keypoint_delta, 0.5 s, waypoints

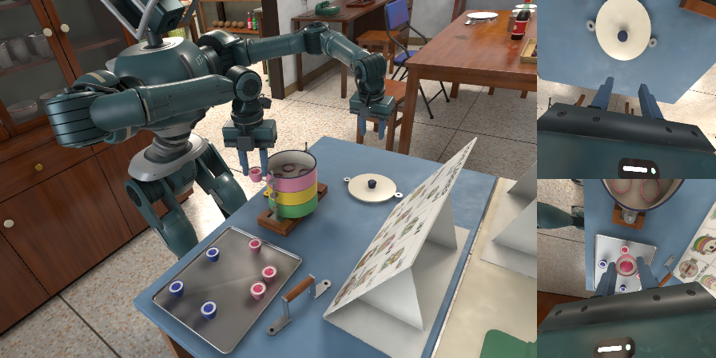R -78 435 665, -1 100 0, 98 1 -20, 35. L 252 489 888, 13 98 18, -80 -1 60, 44. Base. Camera 667, -6 57 82, 99 11 0

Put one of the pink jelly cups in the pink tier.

R574514572508502499499500502 L537516511507498506507497506
